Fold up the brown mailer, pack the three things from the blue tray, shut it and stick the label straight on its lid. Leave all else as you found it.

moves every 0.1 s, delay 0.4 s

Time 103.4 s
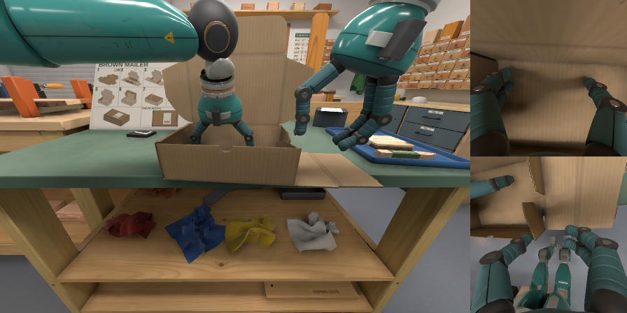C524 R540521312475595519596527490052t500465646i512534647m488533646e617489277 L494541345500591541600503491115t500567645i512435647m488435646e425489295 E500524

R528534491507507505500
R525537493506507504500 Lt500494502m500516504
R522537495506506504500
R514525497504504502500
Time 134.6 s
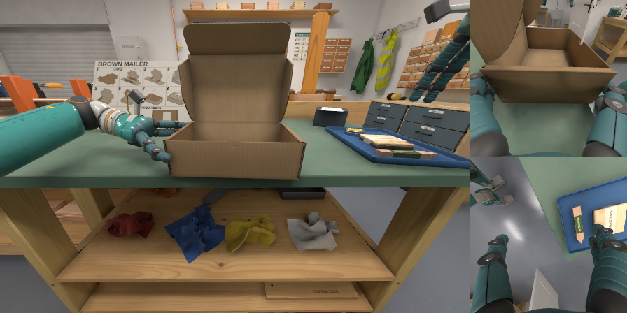C524 R595508322497600502531499595126t500425646i512574646m488574647e633466258 L474535339596527496496501400126t500589636i512411637m488413638e412528268 E500524

hold
hold
R500500500
hold
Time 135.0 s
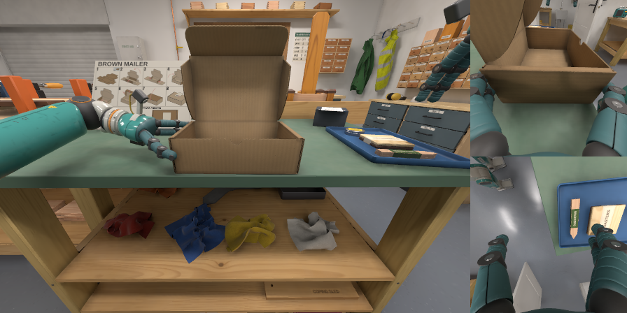C524 R601508323499600500518500598126t500425646i512574646m488574647e633465257 L474535341596527499498501400126t500589636i512411637m488413638e412527268 E500524

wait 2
L501500500 B503499500
B514498500
B529496500
B542493501
B552491501
B558491501
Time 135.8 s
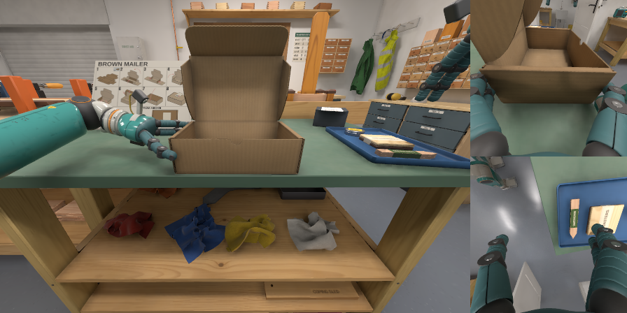C524 R601508323500600501518499598126t500425646i512574646m488574647e634465257 L474535341596527499498501400126t500589637i512411637m488413638e413528268 E500524

B558491501
L499500500 B554491501
B546493501
B535495501
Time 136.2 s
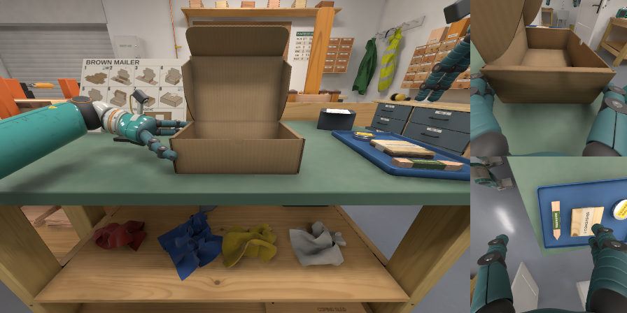C524 R601508323500600501518499598126t500425646i512574646m488574647e634465257 L474535341596527499498501400126t500589637i512411637m488413638e413528268 E500524

B520497500
hold
hold
hold
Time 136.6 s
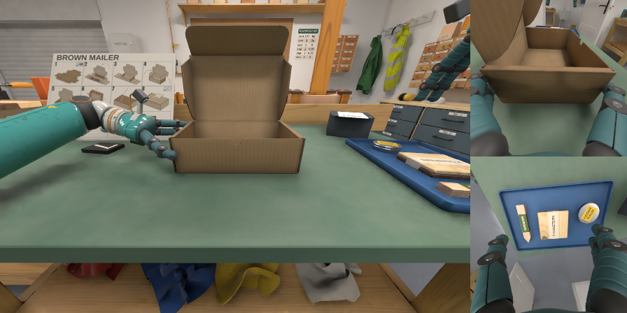C524 R601508323500600501518499598126t500425646i512574646m488574647e633465257 L474535341596527499498501400126t500589637i512411637m488413638e412527267 E500524

hold
hold
Lt500488506i500509505
hold
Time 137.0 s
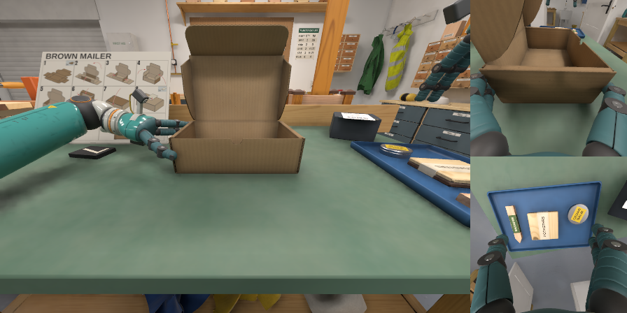C524 R601508323500600501518499598126t500425646i512574646m488574647e633465257 L474535341596527499498501400126t500589637i512411637m488413638e412527267 E500524

hold
hold
R500508484500500501500t500502500i500498501m500498500
R501517467500499502500t500511500i500489501m500489500
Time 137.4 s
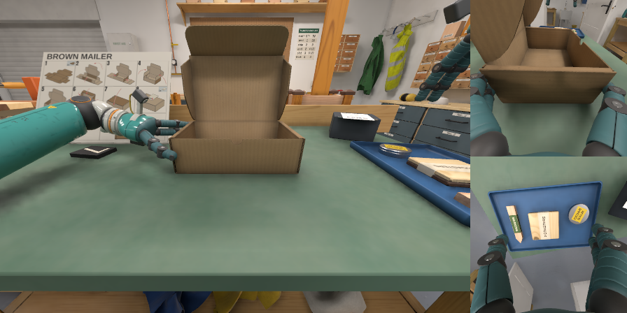C524 R601508323500600501518499598126t500425646i512574646m488574647e634465257 L474535341596527499498501400126t500589637i512411637m488413638e412528268 E500524

R503523456500499503500t500511499i500488500m500489499
R502524454500499504500t500510499i500489499m500490499
R501523456500499504500t500507499i500491499m500490499
R501519462500499503500t500507500i500489500m500488500
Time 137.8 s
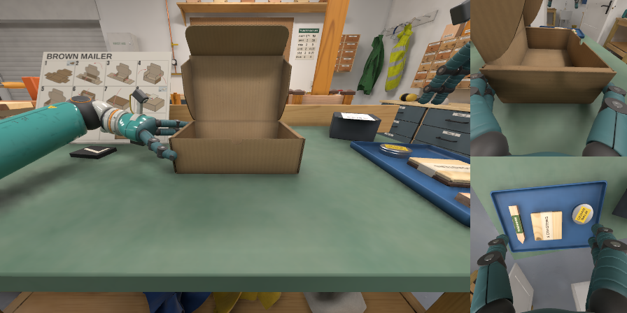C524 R601510318499600501518499598126t500426646i512574647m488572647e635465255 L474535341596527499498501400126t500589636i512411637m488413638e413528268 E500524

R501511477t500506500i500488500m500488500
R500504492t500506500i500488500m500487500
Rt500507500i500489500m500488500
Rt500507500i500489500m500495500
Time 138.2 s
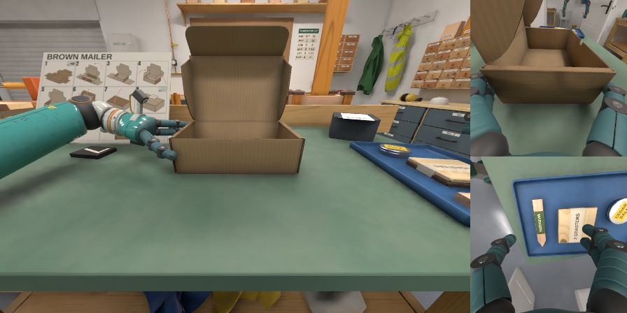C524 R602520300494600501516500599102t500439645i512559647m488558646e640454236 L474535341596527499498501400126t500589636i512411637m488413638e412528268 E500524

Rt500508500i500495500m500495500
Rt500509500i500495500m500496500
Rt500509500
R500499500t500499500i500497500
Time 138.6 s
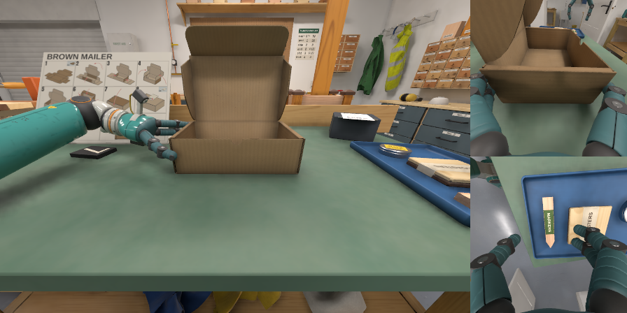C524 R602522296494600501516500599083t500446645i512547647m488545646e639448230 L474535341596527499498501400126t500589636i512411637m488413638e412528268 E500524

Rt500505500i500493500m500493500
Rt500501500i500499500m500499500
Rt500509499i500496499m500496499
Rt500502500i500503500m500503500
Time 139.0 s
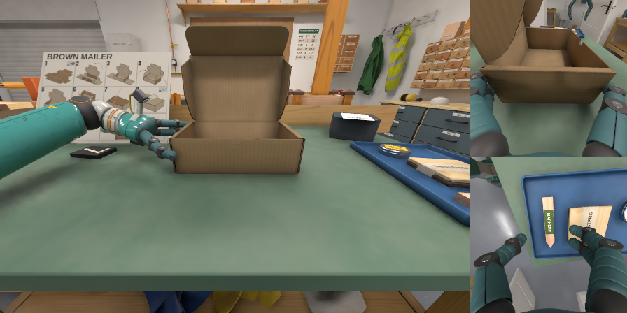C524 R602522296494600501516500599066t500457646i512540647m488540646e639448230 L474535341596527499498501400126t500589636i512411637m488413638e412528268 E500524

R501508501t500507500i500491500m500491500
R501522501t500512500i500488500m500488500 Lt500489506i500510506
R501532501t500512500i500488500m500488500
R501532500t500512500i500488500m500488500
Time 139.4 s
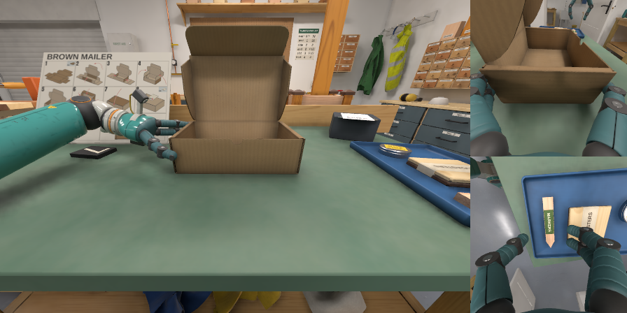C524 R602522296494600501516500599058t500460645i512536646m488536646e639448230 L474535341596527499498501400126t500589636i512411637m488413638e412528268 E500524

R500527500t500512500i500488500m500488500
R500523500t500512500i500489500m500489500
R500516500t500505500i500495500m500495500
Rt500502500i500496500m500496500
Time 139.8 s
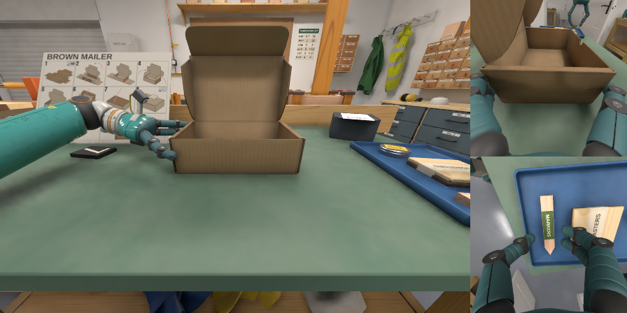C524 R602532296494600501516500599037t500471645i512526647m488526646e640452232 L474535341596527499498501400126t500589636i512411637m488413638e412528268 E500524

Rt500506497i500495498m500496498
Rt500512495i500491496m500493497
Rt500517493i500488495m500489496
Rt500516494
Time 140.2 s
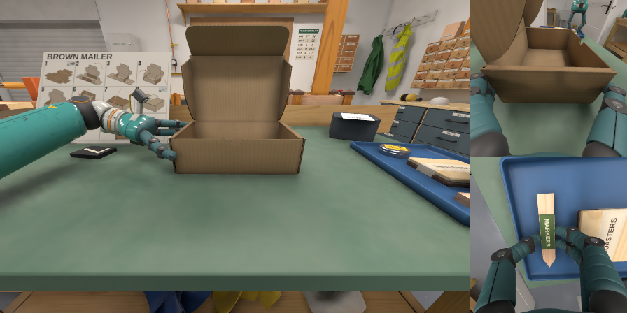C524 R602540296494600501516500599020t500480646i512517647m488517647e641457234 L474535341596527499498501400126t500589636i512411637m488413638e412528268 E500524

Rt500515494
hold
R500501500
R500495500
R500484500
R501469500
R501457499
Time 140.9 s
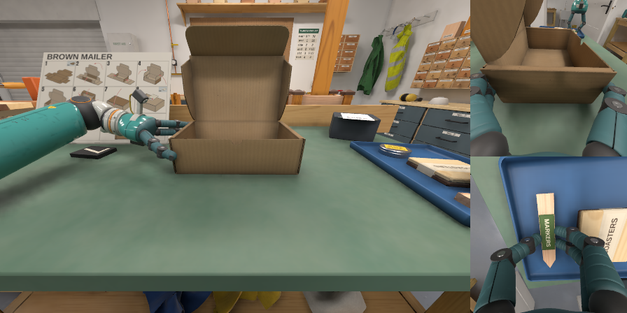C524 R602540296494600501516500599018t500481645i512516646m488516646e641457234 L474535341596527499498501400126t500589636i512411637m488413638e413528268 E500524

R491456506500504500500
R474465521500512499500
R458478534500522497500e497545553 Lt500488506i500509504e500500501
R447488541501531496500e484548571
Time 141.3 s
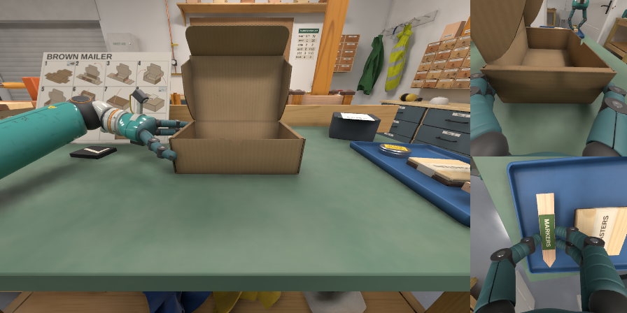C524 R602535296494600501516500599018t500481645i512516646m488516646e640453232 L474535341596527499498501400126t500589636i512411637m488413638e412528268 E500524

R440492541502534497500
R438496536502534499500
R436498530503533501500
R435499523504533502500
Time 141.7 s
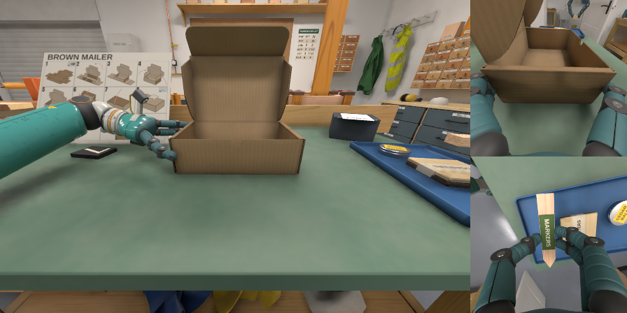C524 R595519302495600502528499596018t500481645i512516646m488516646e639460242 L474535341596527499498501400126t500589636i512411637m488413638e412528268 E500524

R433499513505533503500e458504542
R430498502506534504500e458496536
R430497499506531505500e454497533
R430496506506527505500e447492532
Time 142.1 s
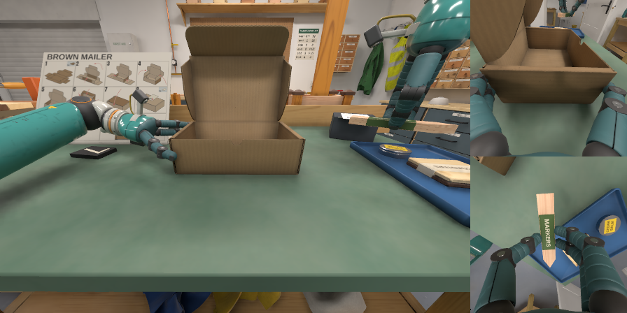C524 R570516318500600506569496572018t500481645i512516646m488516646e624474271 L474535341596527499498501400126t500589636i512412637m488413638e413528268 E500524

R434498518505521504500e444489528
R441500527504515503500
R453508531502509502500
R470520532
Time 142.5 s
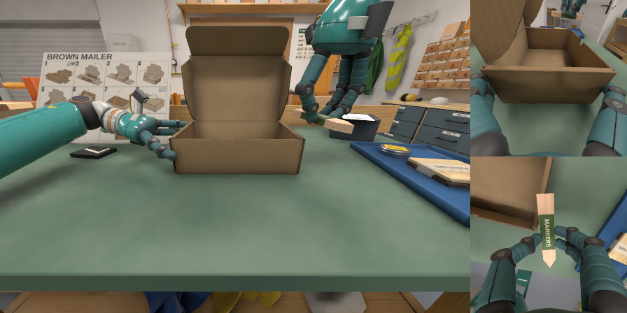C524 R537515323500599515597496526018t500481645i512516646m488516646e604474288 L474535341596527499498501400126t500589636i512412637m488413638e412528268 E500524

R485530526499501501500
R496538513497500501500
R501539504497500501500
R502534501498500501500
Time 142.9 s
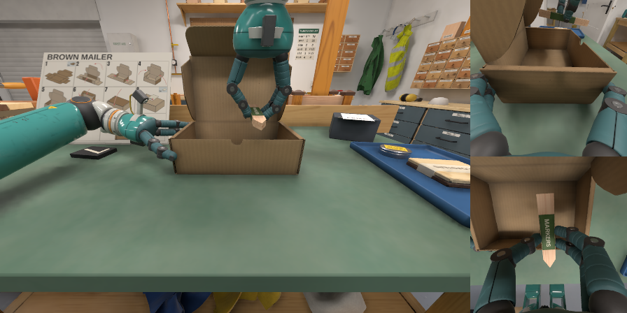C524 R513515331500598520600499503018t500481645i512516646m488516646e581472298 L474535341596527499498501400126t500589636i512412637m488413638e413528268 E500524

R501526501
R501521500
R500515500
R500507500
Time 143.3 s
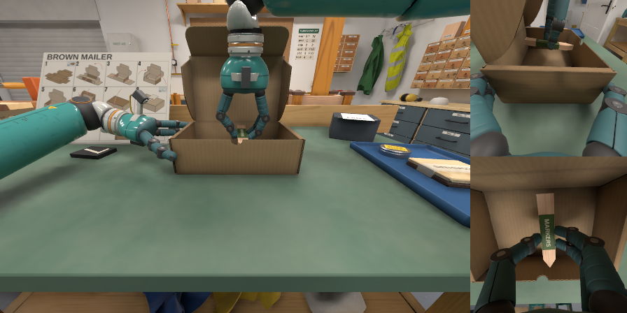C524 R507530339500599517600500501018t500481645i512516646m488516646e575479299 L474535341596527499498501400126t500589636i512412637m488413638e413528268 E500524

hold
hold
Rt500508497i500493498m500494498
Rt500501500i500499500m500499500
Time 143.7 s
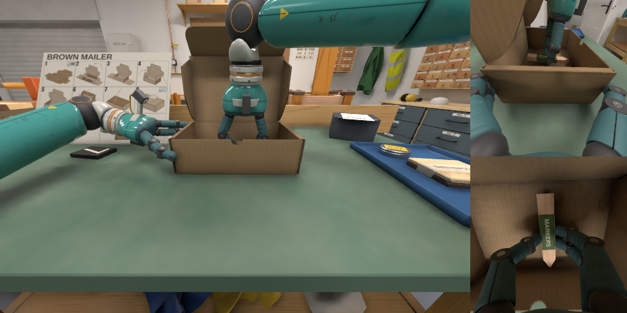C524 R507539339500599516600500501018t500481645i512516646m488516646e575484298 L474535341596527499498501400126t500589636i512412637m488413638e413528268 E500524

Rt500499500i500501500m500501500
Rt500498500i500503500m500503500
Rt500497500i500504500m500504500
Rt500493499i500509499m500509500
Rt500485500i500516500m500519500
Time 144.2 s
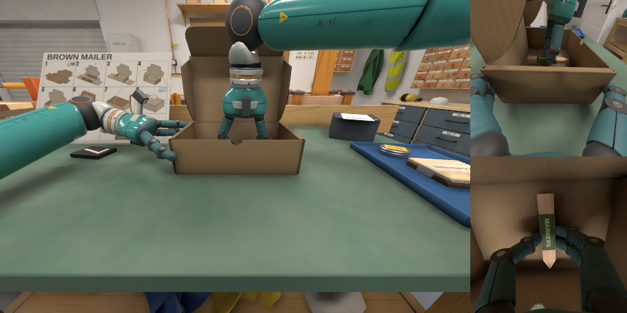C524 R507540339500599516600500501018t500481645i512516647m488516646e575484298 L474535341596527499498501400126t500589636i512412637m488413638e413528268 E500524

Rt500478500i500522500m500530499
Rt500474500i500526500m500539497
Rt500474500i500528499m500545494
Rt500471500i500529500m500534496
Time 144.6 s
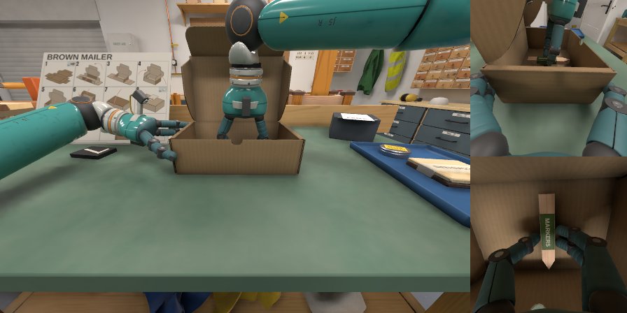C524 R507540339500599516600500501026t500477645i512521647m488520646e575484298 L474535341596527499498501400126t500589636i512412637m488413638e413528268 E500524

Rt500478501i500521500m500514501
Rt500485500i500513500m500501504
Ri500508499m500498504
Rt500497499m500498502
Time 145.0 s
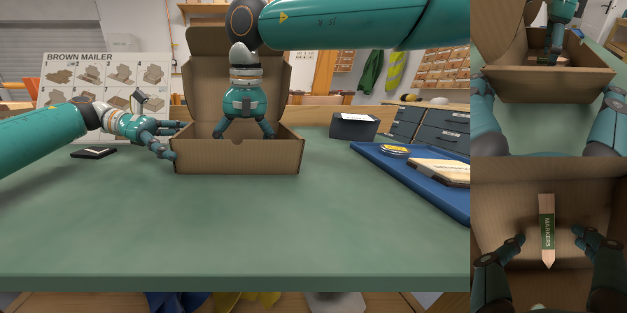C524 R507540339500599516600500501086t500450646i512548647m488558645e575484298 L474535341596527499498501400126t500589636i512412637m488413638e413528268 E500524

Rt500499499
Ri500501500
hold
R500493500
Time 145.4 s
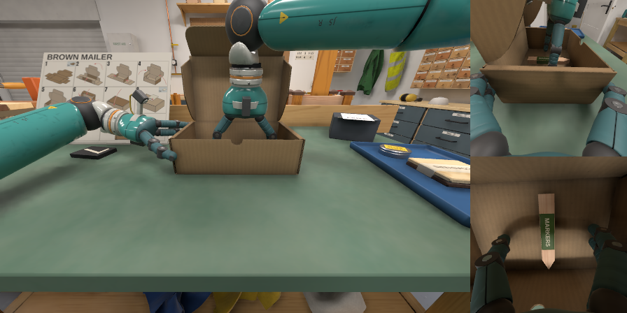C524 R507540339500599516600500501126t500427646i512570647m488573646e575484298 L474535341596527499498501400126t500589636i512412637m488413638e413528268 E500524

R500480500
R500466500501500500500
R499458500503499500500 Lt500487507m500508504
R502457494503500500500
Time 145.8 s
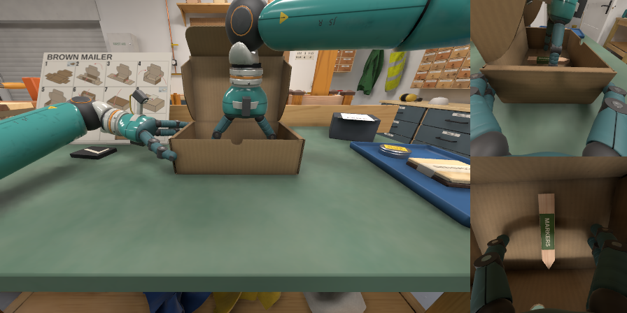C524 R507540339500599516600500501126t500427645i512573646m488572646e575484298 L474535341596527499498501400126t500589636i512412637m488413638e413528268 E500524

R507462484503500500500
R518471475501498499500
R535483469499496499500
R551494468497491498500
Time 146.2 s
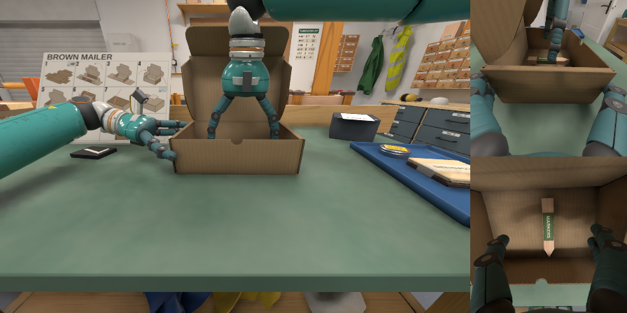C524 R507527339499598518600500502126t500427645i512573647m488572646e575477299 L474535341596527499498501400126t500589636i512412637m488413638e413528268 E500524

R564501473496484497500
R571504483495478496500
R574505495493471495500
R573504501493467496500
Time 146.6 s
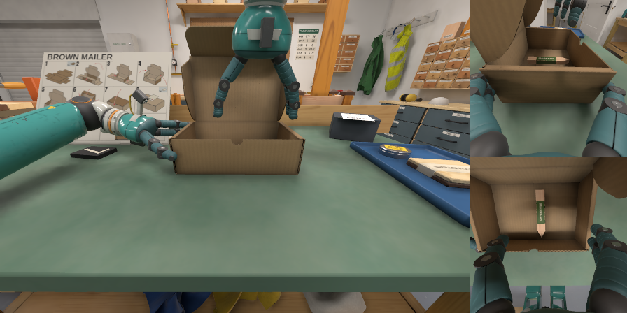C524 R512515332499598521600500504126t500427645i512573647m488572646e586471297 L474535341596527499498501400126t500589636i512412637m488413638e413528268 E500524

R574502501494467496500
R573501498495467497500
R572501495496467497500
R570504493498467498500
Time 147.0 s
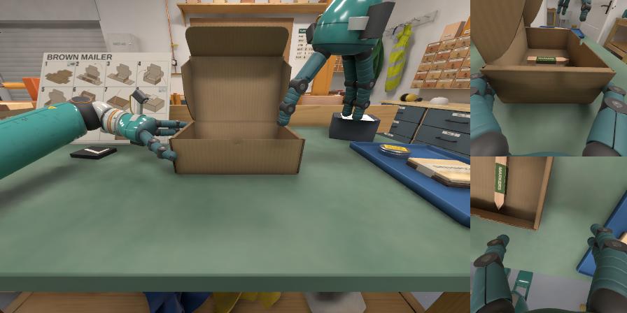C524 R540515322499599515595496529126t500427645i512573647m488572646e611470284 L474535341596527499498501400126t500589637i512412637m488413638e412528268 E500524

R566508492499467498500
R560511492499469497500
R554512492500472498500
R540510493500478498500
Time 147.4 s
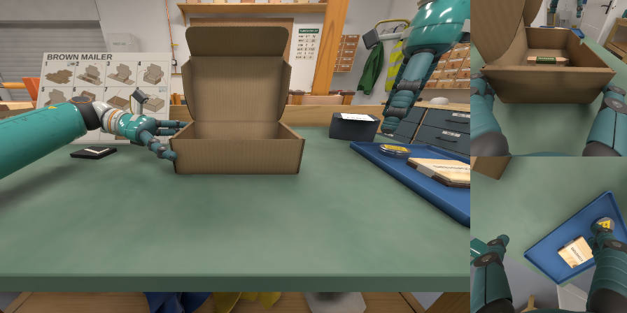C524 R572516322499600506570496571126t500427645i512573647m488572646e628467266 L474535341596527499498501400126t500589637i512412637m488413638e412528268 E500524

R520505497
R505502500500497499500
hold
R499500500500500500500
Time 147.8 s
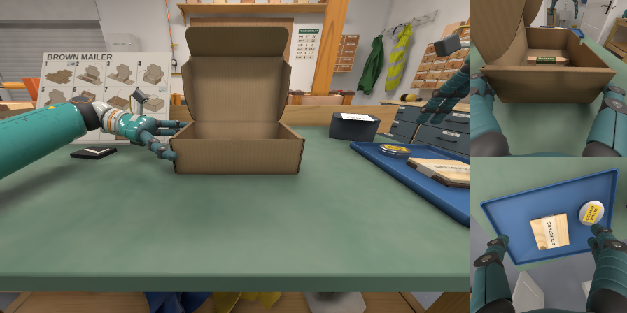C524 R602520318500600504526496596126t500427645i512573647m488572646e637462250 L474535341596527499498501400126t500589637i512412637m488413638e412528268 E500524

R499506500t500508500i500492500m500492500
R499521501t500513500i500488500m500487500
R500531502500499500500t500512500i500489500m500488500
R500532502t500509500i500489500m500488500e499508505
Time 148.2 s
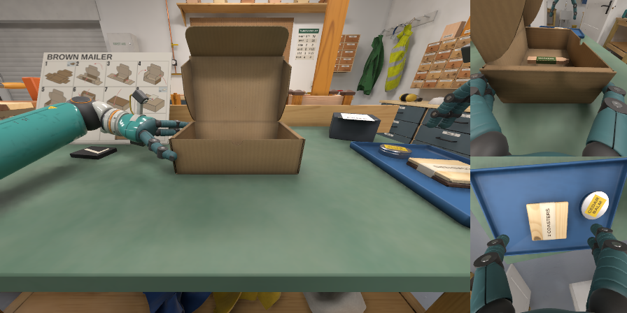C524 R607522318501600504517496599126t500427645i512573647m488572646e638461247 L474535341596527499498501400126t500589637i512412637m488413638e413528268 E500524

R500527501t500506500i500489500m500488500
R500522500t500505500i500489500m500489500
R500516500t500505500i500491500m500495500
R500509500t500507500i500496500m500499500
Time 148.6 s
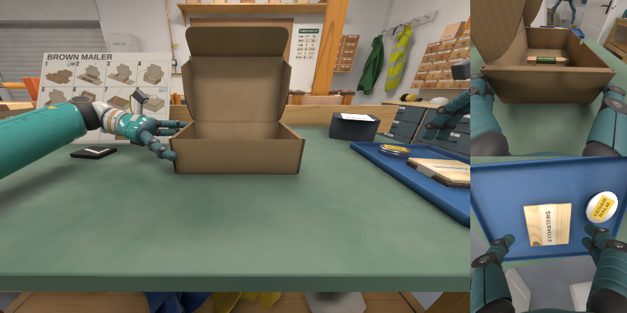C524 R607529318501600504516496599107t500438646i512562647m488561647e638464248 L474535341596527499498501400126t500589637i512412637m488413638e413528268 E500524

Rt500502500i500501500m500499500
Rt500501501i500496500m500494500
Rt500507501i500490500m500488500
Rt500513501i500486500m500486500
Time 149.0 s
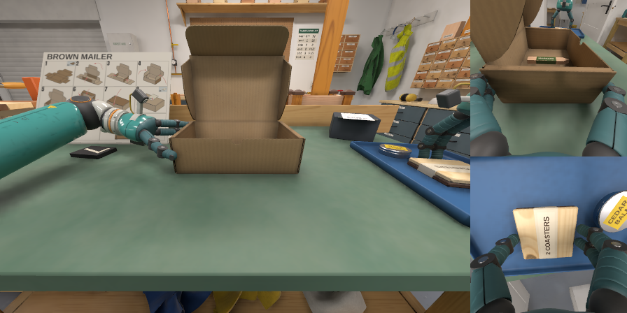C524 R607539318501600504516496599089t500444646i512550647m488550647e637467249 L474535341596527499498501400126t500589637i512412637m488413638e412528268 E500524

Ri500489500
Rt500519499i500486499m500485499
hold
R500495500
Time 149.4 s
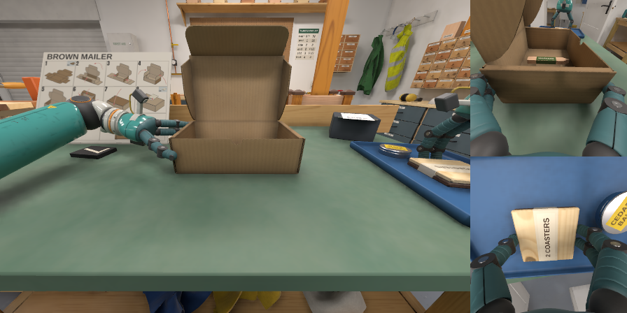C524 R607539318501600504516496599087t500444646i512549647m488548647e637467249 L474535341596527499498501400126t500589637i512412637m488413638e412528268 E500524

R500485500t500517500i500487499
R500471500500501500500t500516500i500488499m500487499
R501458500t500514500i500489499m500488499
R492454502500499500500t500513501i500490500
R470464504499498500500t500512501i500491500m500490500
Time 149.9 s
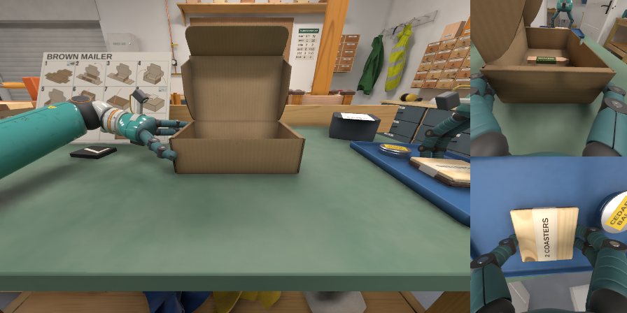C524 R607538318501600504516496599084t500445645i512547647m488547647e637467249 L474535341596527499498501400126t500589637i512412637m488413638e412528268 E500524

R447477507498497500500t500511501i500492500m500491500
R434486509498496500500i500493500
R429492508499495500500e474513546
R428496506501495500500e470510544
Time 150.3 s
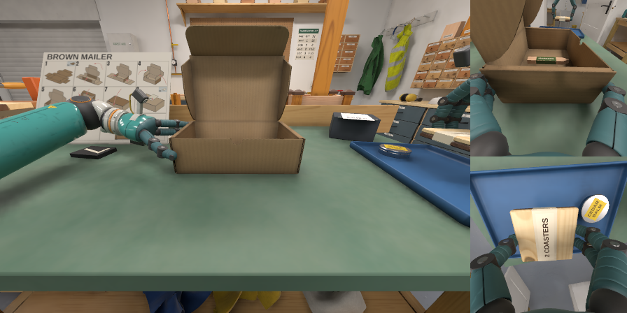C524 R604521319501600504516496599085t500444645i512547647m488546646e637462249 L474535341596527499498501400126t500589637i512412637m488413638e412528268 E500524

R430498505502496500500e468509541 Lt500488506i500509505m500509505
R431499503502496501500
R431500500503496500500
R431497498504496500500
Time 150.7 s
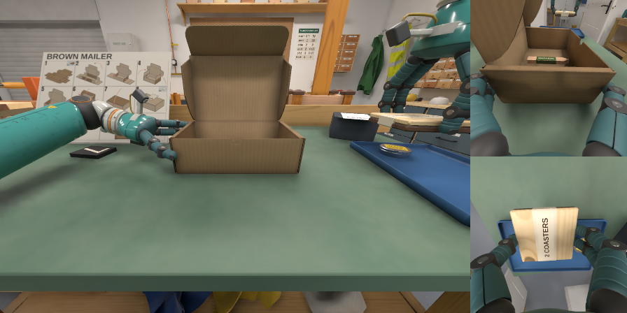C524 R576516322501600503509497600085t500444645i512547647m488546647e629467265 L474535341596527499498501400126t500589637i512412637m488413638e412528268 E500524

R431497499504496500500
R430496504504497500500
R429496510503498500500
R430497515502499501500
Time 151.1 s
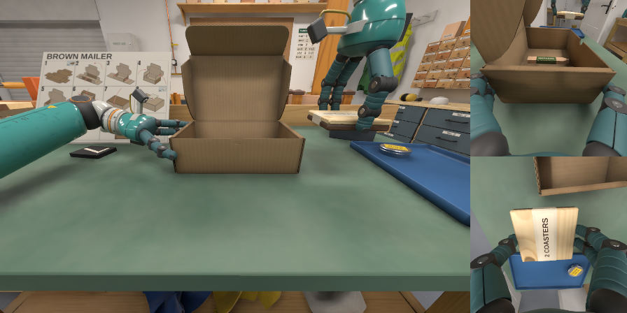C524 R550515323500600506504494600085t500444645i512547647m488546647e613470282 L474535341596527499498501400126t500589637i512411637m488412638e412528268 E500524

R434500519502499501500
R443504523
R455510526
R467518527
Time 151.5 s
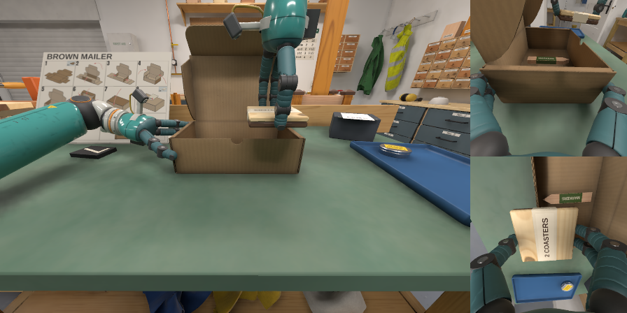C524 R516514325501599512500488599085t500444645i512547647m488546647e589471296 L474535341596527499498501400126t500589637i512411637m488412638e412528268 E500524

R481527522499500501500
R494535512497500501500
R501538504497500501500
R502533501498499500500
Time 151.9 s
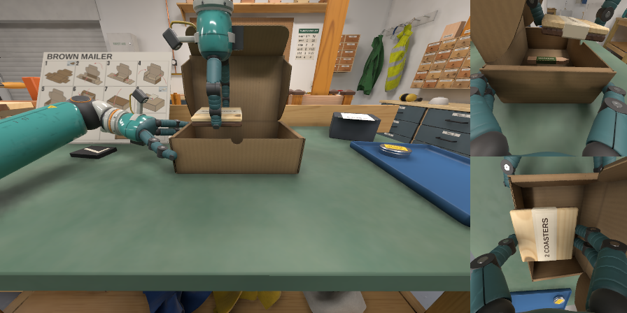C524 R493517335500599513499487599085t500444645i512547647m488546647e563470300 L474535341596527499498501400126t500589637i512411637m488412638e412528268 E500524

R501525501499500500500
R500521500
R501516499
R500508499
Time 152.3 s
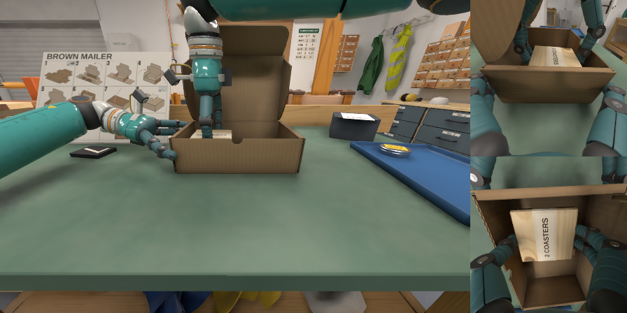C524 R489531339500600509499491600085t500444645i512547647m488546647e556476300 L474535341596527499498501400126t500589637i512411637m488412638e412528268 E500524

hold
R500500499
hold
Rt500507500i500495500m500495500
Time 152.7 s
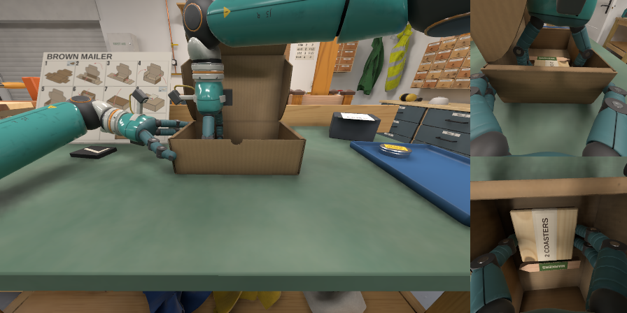C524 R490539339500600508499492600085t500444646i512547647m488547647e555481299 L474535341596527498498501400126t500590636i512412637m488413639e412528268 E500524

Rt500501500i500499500m500499500
Rt500499500i500501500m500501500
Rt500497500i500503500m500503500
Rt500496500i500504500m500504500 Lm500507503
Rt500494500i500508500m500509500
Rt500494500i500508500m500509500
hold
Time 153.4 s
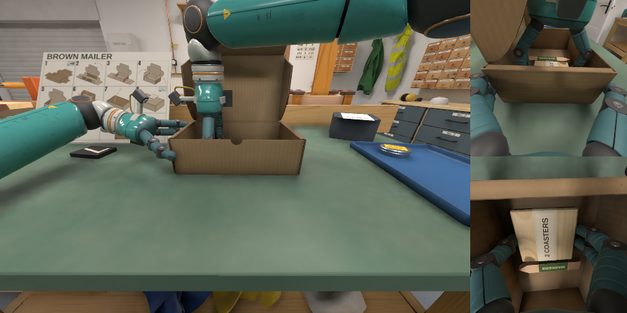C524 R490539339500600508499492600088t500443645i512548647m488548647e555481299 L474535341596527498498501400126t500590636i512413637m488414639e412528268 E500524

Rt500498499m500503500
Rt500500499
R500494500t500501499
R501480499
